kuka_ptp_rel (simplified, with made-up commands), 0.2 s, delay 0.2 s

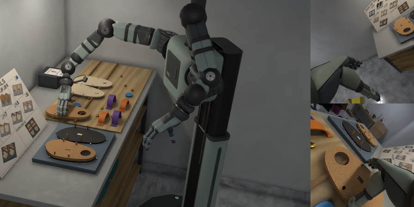R joints 103 30 -3 68 -41 -33 -70, 527 -297 36, -7 4 -100, 42 91 0, 81, tips 13 -29 91, 18 108 92, 3 108 93, -10 109 90. L joints 159 1 -75 134 -57 -13 -44, 327 416 296, -1 -1 -100, -100 -1 1, 81, tips 13 10 103, 18 -89 104, 3 -90 105, -11 -90 102. Torso joints 764. Base. Camera 765 1451 1051, -32 -82 -48, -94 32 9

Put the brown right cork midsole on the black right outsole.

R: PTP_REL {A1 -0.17, A2 -0.01, A3 0.10, A4 -0.17, A5 0.00, A6 -0.01, A7 0.03}
